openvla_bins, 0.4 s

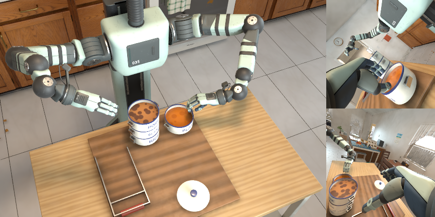R -198 -13 1136, 39 24 89, 87 23 -44, 81, tips 13 -10 103, 18 89 104, 3 90 105, -11 90 102. L 126 -3 1437, -54 56 62, 84 27 48, 28, tips 12 -19 104, 18 -60 105, 3 -60 105, -11 -61 102. Base. Camera 1239, 1 -61 -79

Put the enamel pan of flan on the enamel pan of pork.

128 128 128 128 128 128 255 128 128 128 128 128 128 128 128 128 128 128 128 130 132 132 128 128 128 83 128 128 128 128 130 128 128 130 128 128 130 128 128 128 128
